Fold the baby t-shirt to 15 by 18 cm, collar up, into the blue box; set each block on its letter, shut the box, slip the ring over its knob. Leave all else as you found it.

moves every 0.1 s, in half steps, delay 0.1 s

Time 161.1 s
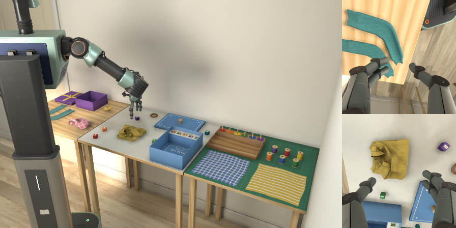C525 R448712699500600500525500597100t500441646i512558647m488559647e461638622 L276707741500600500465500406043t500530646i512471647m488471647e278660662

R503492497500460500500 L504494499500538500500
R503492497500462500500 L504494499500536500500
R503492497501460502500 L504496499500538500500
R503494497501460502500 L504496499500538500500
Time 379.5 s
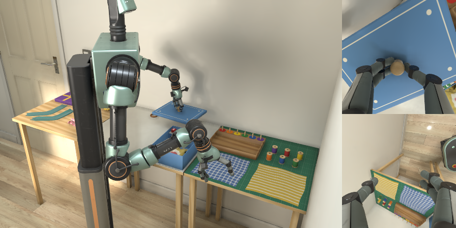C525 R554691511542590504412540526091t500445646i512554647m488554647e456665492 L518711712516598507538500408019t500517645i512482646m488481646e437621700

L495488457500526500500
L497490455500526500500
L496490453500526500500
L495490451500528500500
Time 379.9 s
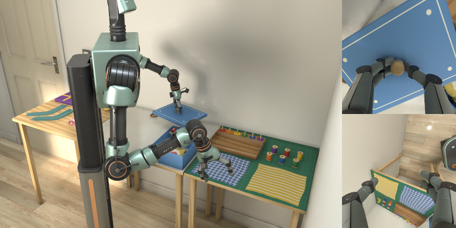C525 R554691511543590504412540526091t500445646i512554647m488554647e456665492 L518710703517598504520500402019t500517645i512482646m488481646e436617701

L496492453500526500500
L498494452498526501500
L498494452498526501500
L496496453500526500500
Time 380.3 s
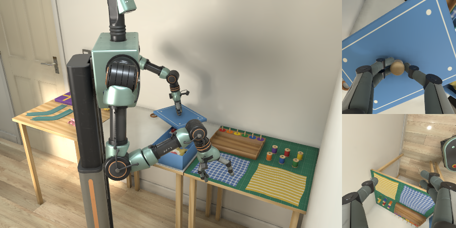C525 R554691511543590504412540526091t500445646i512554647m488554647e456665492 L518709694517598500501500400019t500517645i512482646m488481646e435618700

L497496455499526498500
L495496455499526498500
L494496453500528500500
L496498453500528500500
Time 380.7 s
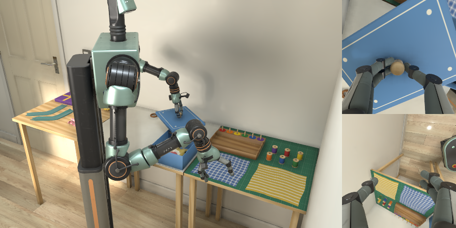C525 R554691511542590504412540526091t500445646i512554647m488554647e456665492 L517709685518598497482500402019t500517645i512482646m488481646e434622698

L498498452500526500500
L496498453500526500500
L495496451500526500500
L495496451500526500500
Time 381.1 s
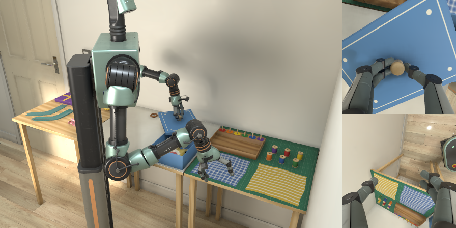C525 R554691511542590504412540526091t500445646i512554647m488554647e456665492 L517709675516598494464500407019t500517645i512482646m488481646e432630693

L495496451500526500500
L495498451500526500500
L495498451500526500500t500481492i500516494m500517494
L495498449500528500500
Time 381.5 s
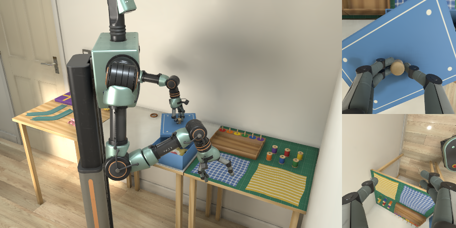C525 R554691511542590504412540526091t500445646i512554647m488554647e456665492 L516709665515598491447500415019t500517645i512482646m488481646e430639686

L495498451500526500500
L495498451500526500500
L495498449500526500500
L494500453500524500500
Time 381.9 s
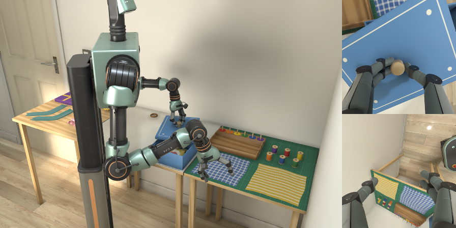C525 R554691510542590504412540526091t500445646i512554647m488554647e456665492 L516709655513598488432500427019t500517645i512482646m488481646e430648676

L494504453500522500500
L495506457499520498500
L495508462499516498500
L494510466500514500500
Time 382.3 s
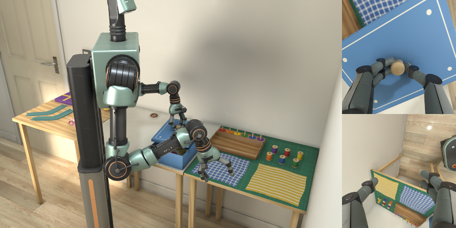C525 R554691510542590504412540526091t500445646i512554647m488554647e456665492 L515711646511598486421500438019t500517645i512482646m488481646e429656663

L496508470500512500500
L495506474500512500500
L496506478500508500500
L496504482500506500500
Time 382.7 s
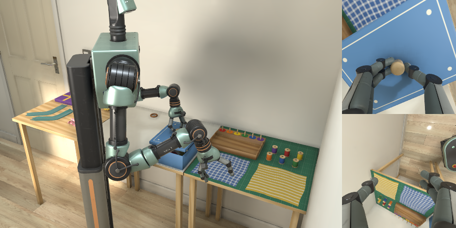C525 R554691510542590504412540526091t500445646i512554647m488554647e456665492 L514713640510598485416500445019t500517645i512482646m488481646e429660653

hold
L497498497500502500500
hold
hold
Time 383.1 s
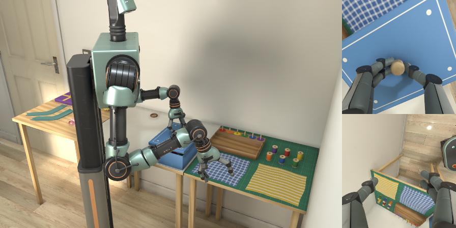C525 R554691510542590504412540526091t500445646i512554647m488554647e456665492 L514714638509598485415500447019t500517645i512482646m488481646e429661650

hold
hold
L498498501
L498500501
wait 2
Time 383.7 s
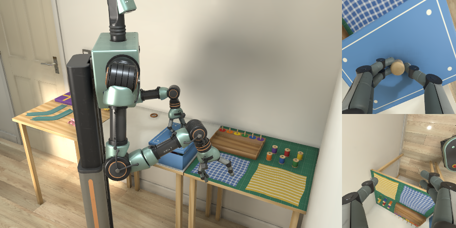C525 R554691510542590504412540526091t500445646i512554647m488554647e456665492 L514714638509598485415500447019t500517645i512482646m488481646e429661650

hold
L498498501502500499500
L497500499
L496502499502500499500
L496502499502500499500
L496502499
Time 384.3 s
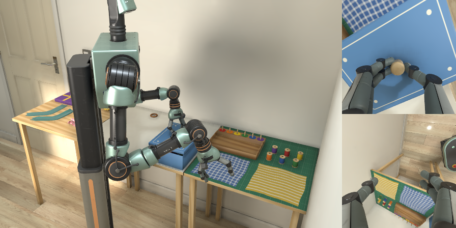C525 R554691510542590504412540526091t500445646i512554647m488554647e456665492 L514714638509599486415500447019t500517645i512482646m488481646e429662649

L496502499502500499500
hold
L496500499502500499500
hold
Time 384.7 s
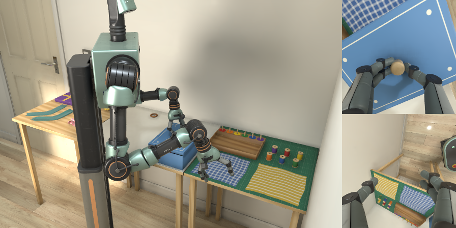C525 R554691510542590504412540526091t500445646i512554647m488554647e456665492 L514715638510599487415501447019t500517645i512482646m488481646e428662648

hold
hold
hold
L497502499
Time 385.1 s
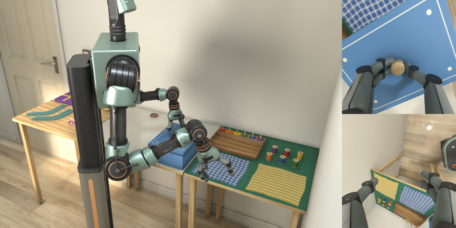C525 R554691510542590504412540526091t500445646i512554647m488554647e456665492 L513715638510599487415502447019t500517645i512482646m488481646e428662647

L497504499
L497504499
L498502501
L498502501
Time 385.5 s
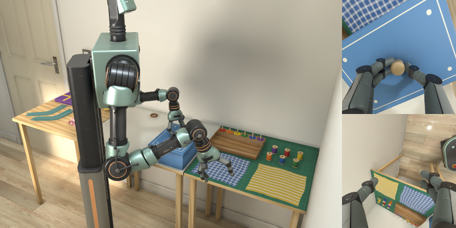C525 R554691510542590504412540526091t500445646i512554647m488554647e456665492 L513717638510599487415502447019t500517645i512482646m488481646e428662647

L498502501
L497502499
L497502499
L497502499
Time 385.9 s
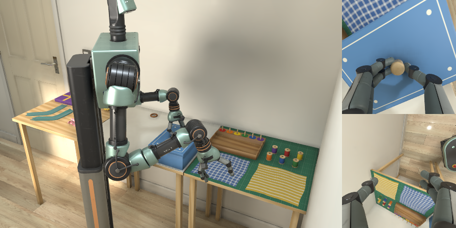C525 R554691510542590504412540526091t500445646i512554647m488554647e456665492 L513718638510599487415502447019t500517645i512482646m488481646e428662646

L498502501
L498502501
L498502501
L497502499
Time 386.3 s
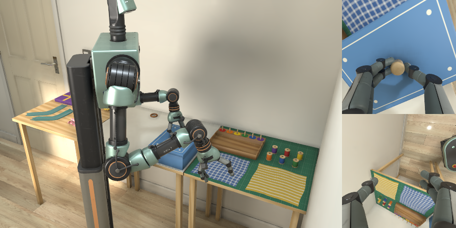C525 R554691510542590504412540526091t500445646i512554647m488554647e456665492 L513719638510599487415502447019t500517645i512482646m488481646e428662646

L497502499
L497502499
L498502501
L498502501
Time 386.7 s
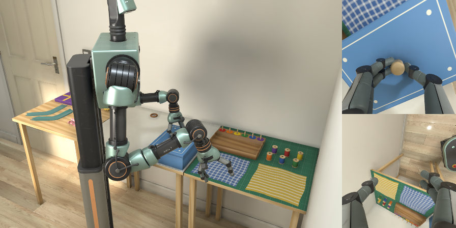C525 R554691510542590504412540526091t500445646i512554647m488554647e456665492 L513720638510599487415502447019t500517645i512482646m488481646e428662646

L498502501
L497502499
L498498501
hold
hold
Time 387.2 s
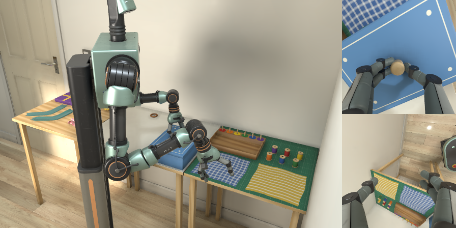C525 R554691510543590504412540526091t500445646i512554647m488554647e456665492 L513720638510599487415502447019t500517645i512482646m488481646e428662646

L497498499
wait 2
Lt500483493i500514495m500515494
Lt500492498i500507498m500507498
Lt500501500i500499500m500499500
Lt500502500i500498500m500498500
Lt500503500i500497500m500497500
Lt500503500i500497500m500497500
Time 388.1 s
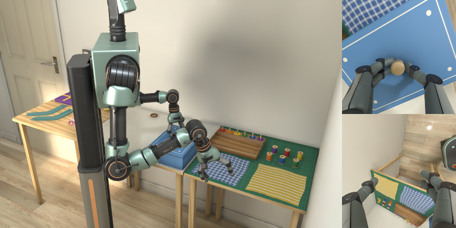C525 R554691510543590504412540526091t500445646i512554647m488554647e456665492 L513720638510599487415502447023t500520646i512480647m488479647e428662646

Lt500510500i500491500m500491500
Lt500517500i500483500m500484500
Lt500522500i500479500m500479500
Lm500485500
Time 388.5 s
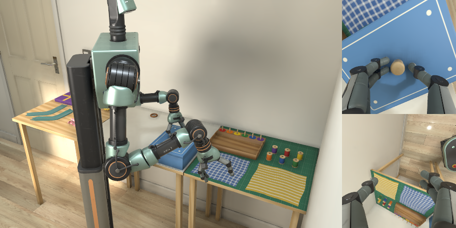C525 R554691510543590504412540526091t500445646i512554647m488554647e456665492 L513720638510599487415502447048t500532646i512468647m488467647e428662646

hold
hold
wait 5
L498496501
L498492501
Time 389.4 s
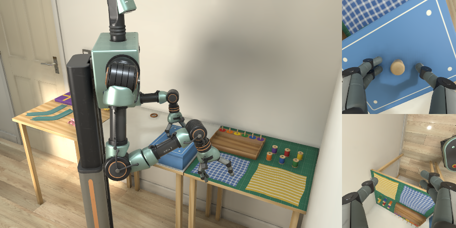C525 R554691510543590504412540526091t500445646i512554647m488554647e456665492 L513720638510599487415502447072t500545646i512456647m488456647e428662646

L498486501
L496480501
L495474504
L495468504
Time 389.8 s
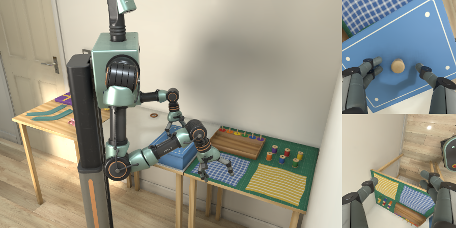C525 R554691510542590504412540526091t500445646i512554647m488554647e456665492 L513717639510599487415502447072t500545646i512456647m488456647e428662647

L495464504
L495464504
L495470504
L496476501
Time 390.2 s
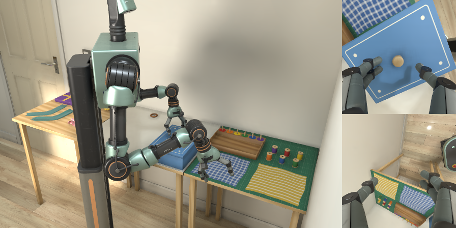C525 R554691510543590504412540526091t500445646i512554647m488554647e456665492 L512711640510599487415502447072t500545646i512456647m488456647e427660652

L496484501
hold
hold
L501498515502502499500t500501500i500499500m500499500
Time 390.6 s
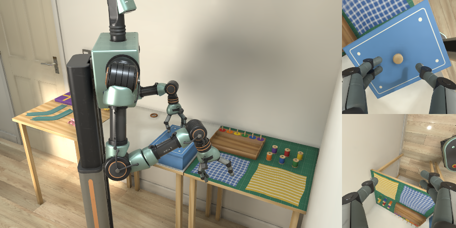C525 R554691510543590504412540526091t500445646i512554647m488554647e456665492 L512708640510599487415502447072t500545646i512456647m488456647e428659654

L504498528504506501500
L506500547506510500500
L506502559509512501500
L505502575511514500500
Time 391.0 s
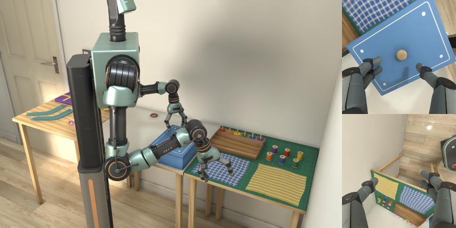C525 R554691510543590504412540526091t500445646i512554647m488554647e456665492 L513708645509599490413503451073t500546646i512456647m488455647e429657660

L506502583513516500500
L502502590515518499500
L499504592513520500500
L495504593511520500500
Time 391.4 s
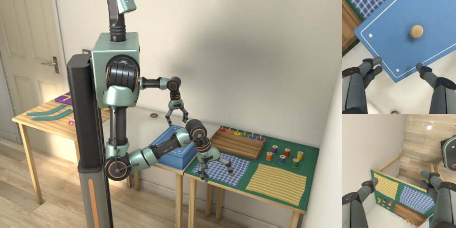C525 R554691510543590504412540526091t500445646i512554647m488554647e456665492 L514708662508600497408506461073t500546646i512456647m488455647e431648677

L493504594509520501500
L488506591507520502500
L483508591503522503500
L481508596499522504500
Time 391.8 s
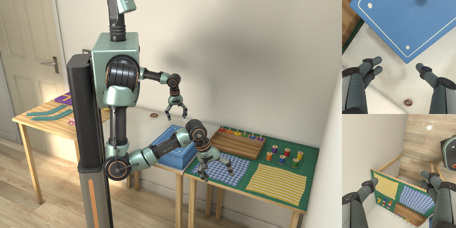C525 R554691511543590504412540526091t500445646i512554647m488554647e456665492 L513710682507600502403507475073t500546646i512456647m488455647e433632692

L477510597499522504500
L474510594499522504500
L470512594499522504500
L467512592499520503500
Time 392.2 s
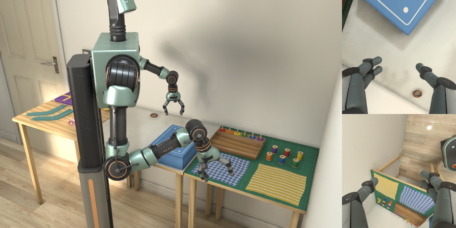C525 R554691511543590504412540526091t500445646i512554647m488554647e456665492 L509712702504600501401504491073t500546646i512456647m488455647e436617701

L463512592501520502500
L459512589501522504500
L457512583499522504500
L454512580499520504500
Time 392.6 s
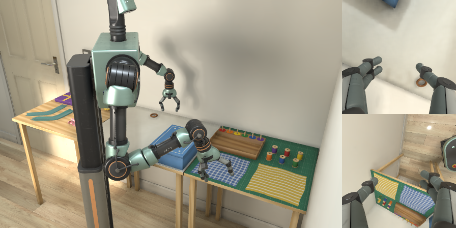C525 R554691511543590504412540526091t500445646i512554647m488554647e456665492 L502715721502600500400502506073t500546646i512456647m488455647e437612703

L452510579501518502500
L448510576502516499500
L444510575502514499500
L439510573503512501500
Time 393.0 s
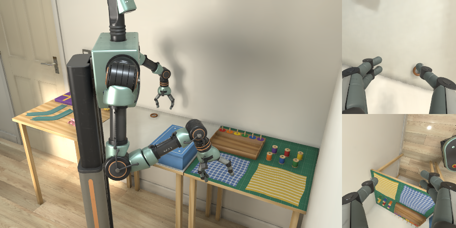C525 R554691511542590504412540526091t500445646i512554647m488554647e456665492 L492718737500600499402501518073t500546646i512456647m488455647e437613703

L441510566501512502500
L446508557500512500500
L453508548500510500500
L464504536502508499500
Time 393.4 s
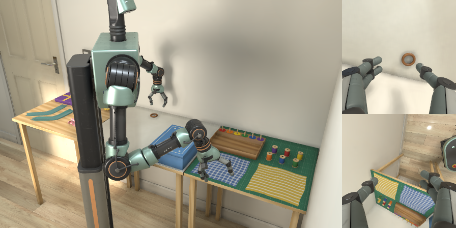C525 R554691511543590504412540526091t500445646i512554647m488554647e456665492 L480721752500600499404500527073t500546646i512456647m488455647e438618701

L471502525
L483498512
L492498503501502502500
hold
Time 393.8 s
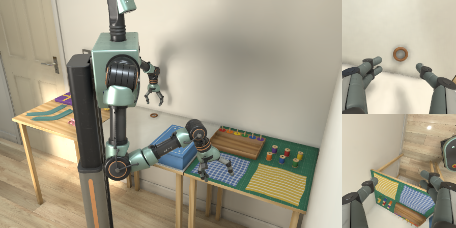C525 R554691511543590504412540526091t500445646i512554647m488554647e456665492 L475722758500600500405501530073t500546646i512456647m488455647e439621700

hold
hold
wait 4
R499504498 L499500498
R499516498e500518500 L499514498e498516501
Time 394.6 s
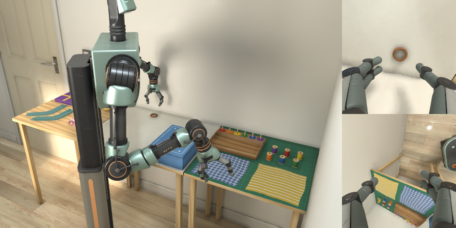C525 R554691511543590504412540526091t500445646i512554647m488554647e456665492 L474722758500600500405500531073t500546646i512456647m488455647e440621700

R497534497e500536500 L499532496e496534501
R497546497e498546501 L497546497e498546501
R499550498e499546503 L499548498e501552497
R499544498e501544502 L499542498e500544500
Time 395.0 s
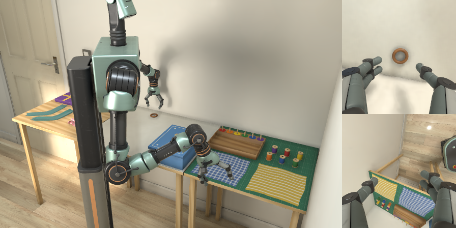C525 R554697511542590504412540526091t500445646i512554647m488554647e456671492 L474728758500600500405500531073t500546646i512456647m488455647e440627700

R499530498e502538499 L499528498e497530503
R497510497 L498510501
hold
hold
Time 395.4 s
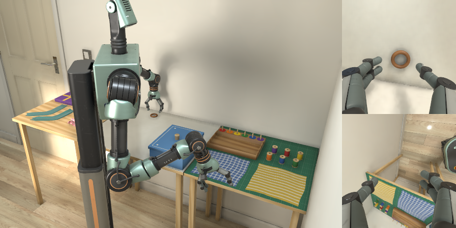C525 R554704511543590504412540526091t500445646i512554647m488554647e456678492 L475735758499600500405500531073t500546646i512456647m488455647e440634700

hold
R499500498
L497500499
L496504499
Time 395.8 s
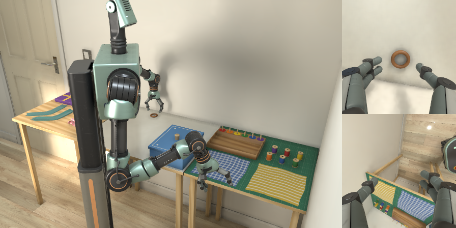C525 R554704510542590504412540526091t500445646i512554647m488554647e456678492 L475735758500600500405500531073t500546646i512456647m488455647e440634700

L492510503501500497500
L491516505
L493518505
L496520499
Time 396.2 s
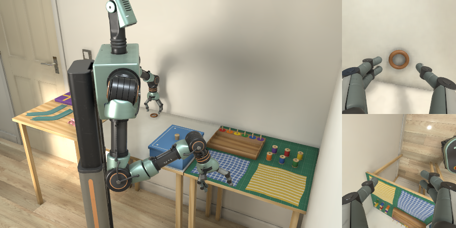C525 R554704511543590504412540526091t500445646i512554647m488554647e456678492 L473738759501600500405501531073t500546646i512456647m488455647e441637699

L497518499
L499518498
L499514498
hold
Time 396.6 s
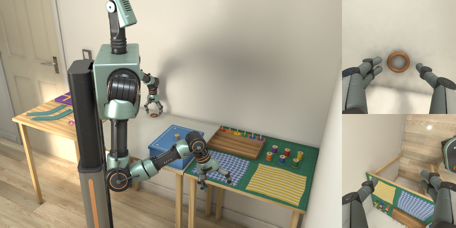C525 R554704511543590504412540526091t500445646i512554647m488554647e456678492 L473742759501600500405501531073t500546646i512456647m488455647e445641697

hold
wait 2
L499498498
L499502498
L499504498
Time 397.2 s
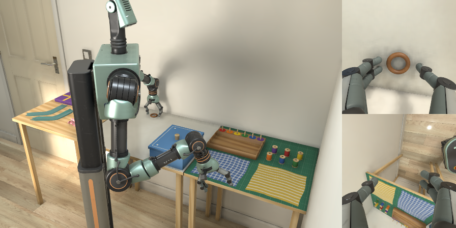C525 R554704511543590504412540526091t500445646i512554647m488554647e456678492 L473743759501600500405501531073t500546646i512456647m488455647e447642696

hold
L499502498
hold
L497502497
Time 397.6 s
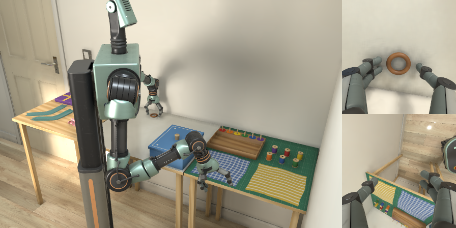C525 R554704511542590504412540526091t500445646i512554647m488554647e456678492 L473744759501600500405501531073t500546646i512456647m488455647e449643696

L497500499
hold
hold
hold
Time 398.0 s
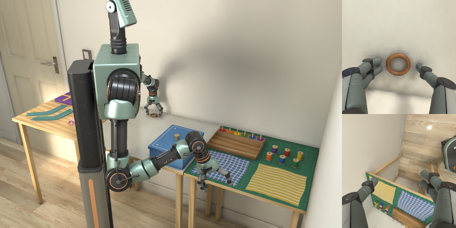C525 R554704510543590504412540526091t500445646i512554647m488554647e456678492 L473744759501600500405501531074t500546646i512456647m488455647e450644695

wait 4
Lt500495500i500505500m500505500
hold
L497496499i500505500
Lt500495500i500505500m500505500
Lt500495500i500505500m500505500
